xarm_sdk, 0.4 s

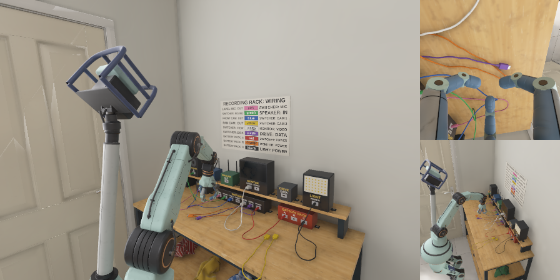R 477 274 109, -5 11 -99, -76 64 10, 34, tips 0 -25 133, 22 13 132, -22 13 133. Base. Camera -325 -543 628, 72 68 -15, 68 -73 -5
arm.set_servo_cartesian([477.4, 273.7, 108.7, 174.0, 3.1, -130.1])
arm.set_gripper_position(204)
arm.move_thumb(0.0, -25.1, 132.9)
arm.move_index(21.6, 12.5, 132.4)
arm.move_middle(-21.7, 12.6, 132.7)
base.move(0.0, 0.0, 0.0)

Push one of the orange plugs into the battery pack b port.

arm.set_servo_cartesian([471.0, 322.0, 62.1, 180.0, 0.1, -99.0])
arm.set_gripper_position(206)
arm.move_thumb(0.0, -25.0, 132.9)
arm.move_index(21.5, 12.5, 132.4)
arm.move_middle(-21.6, 12.6, 132.8)
